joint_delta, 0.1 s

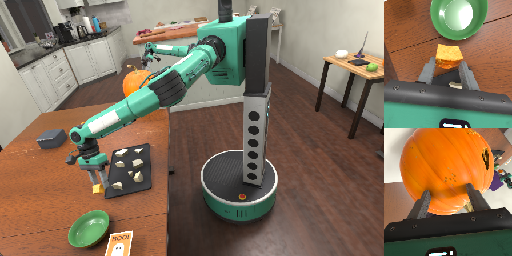R joints 66 18 -38 45 -87 95 -46, 767 -144 1003, -13 76 -64, -87 23 44, 71. L joints 70 98 -94 81 -102 75 81, 311 829 902, -22 26 -94, 98 7 -21, 45. Torso joints 672. Base. Camera -325 1177 1489, 42 -73 -54, -90 -42 -12

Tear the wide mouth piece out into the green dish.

R500496499497501501498499 L512505453467380401536498 B500500500
